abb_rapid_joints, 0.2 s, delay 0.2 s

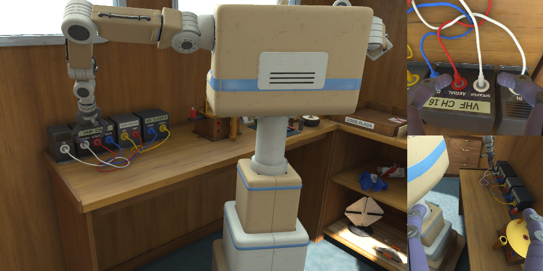R joints 72 43 -35 105 -83 42 142, 319 -117 451, -26 86 -44, 93 34 11, 126, tips 0 -74 146, 0 74 147. L joints 41 103 -90 99 -20 0 30, 239 636 110, 36 7 -93, -50 85 -13, 58, tips 0 36 138, 0 -38 141. Torso joints 622. Base. Camera -967 343 562, 93 -11 -35, -11 -99 2
T_ROB_R: MoveAbsJ [71.7,43.3,-35.5,105.3,-82.8,42.0,141.6], vmax, fine, tool0;
T_ROB_R: g_MoveTo 126.1;
T_ROB_R: Set_thumb [0.0,-74.4,146.1];
T_ROB_R: Set_index [0.0,73.6,146.7];
T_ROB_L: MoveAbsJ [40.9,102.7,-89.6,98.5,-19.8,0.0,29.8], vmax, fine, tool0;
T_ROB_L: g_MoveTo 58.3;
T_ROB_L: Set_thumb [0.0,36.4,137.9];
T_ROB_L: Set_index [0.0,-38.5,140.9];
Set_torso [621.8];
Set_base [0.0,0.0,0.0];

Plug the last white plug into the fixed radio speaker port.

T_ROB_R: MoveAbsJ [71.7,43.3,-35.6,105.1,-82.8,41.9,141.5], vmax, fine, tool0;
T_ROB_L: MoveAbsJ [42.3,118.7,-90.9,116.4,-20.0,-1.5,30.0], vmax, fine, tool0;
T_ROB_L: g_MoveTo 64.4;
T_ROB_L: Set_thumb [0.0,40.7,141.7];
T_ROB_L: Set_index [0.0,-40.6,142.4];
